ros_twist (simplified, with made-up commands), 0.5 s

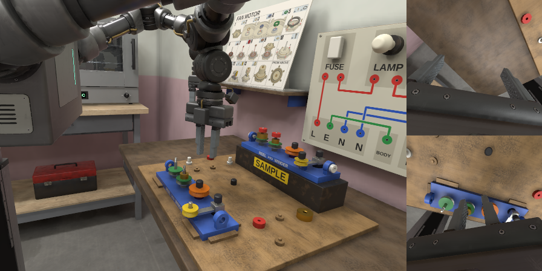R 460 -124 116, -1 0 -100, 64 -76 -1, 29. L 546 261 175, 0 0 -100, -64 -77 0, 110. Camera 271 -692 316, 29 92 -26, 96 -29 5

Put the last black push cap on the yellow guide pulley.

right_twist: {linear: {x: 0.150, y: 0.018, z: -0.094}, angular: {x: 0.00, y: -0.01, z: 0.00}}
right_gripper: {position: 0.029}
left_twist: {linear: {x: 0.000, y: 0.000, z: 0.000}, angular: {x: 0.00, y: 0.00, z: 0.00}}
left_gripper: {position: 0.110}
